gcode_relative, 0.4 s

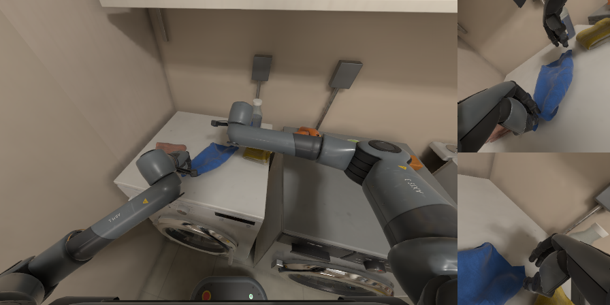R 659 -30 907, 0 1 -100, 100 -10 0, 31, tips 17 23 124, 26 71 125, 6 71 124, -15 71 121. L 494 166 885, 9 0 -100, -100 0 -9, 0, tips 16 -46 120, 24 -57 125, 6 -56 124, -13 -51 121. Base. Head 0 46. Camera 131 1 1366, 70 0 -72, 0 -100 0

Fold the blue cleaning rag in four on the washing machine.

T1 G91 G1 X0.1 Y2.9 Z0.4 A0.0 B0.0 C1.7 S31.4
